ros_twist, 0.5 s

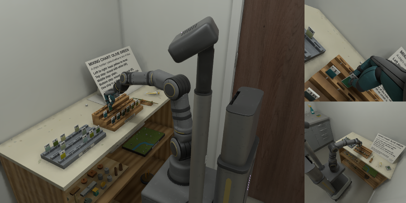R 539 -86 905, 12 0 -99, 99 0 12, 0, tips 12 34 103, 18 42 105, 2 43 104. Base. Camera -280 794 1535, 47 -75 -46, -86 -51 -3

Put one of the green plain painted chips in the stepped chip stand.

twist: {linear: {x: 0.001, y: -0.001, z: -0.028}, angular: {x: 0.01, y: -0.01, z: 0.00}}
gripper: {position: 0.000}
thumb: {thumb_x: 0.000, thumb_y: 0.000, thumb_z: 0.000}
index: {index_x: 0.000, index_y: 0.000, index_z: 0.000}
middle: {middle_x: 0.000, middle_y: 0.000, middle_z: 0.000}
cmd_vel: {linear: {x: 0.000, y: 0.000}, angular: {z: 0.000}}
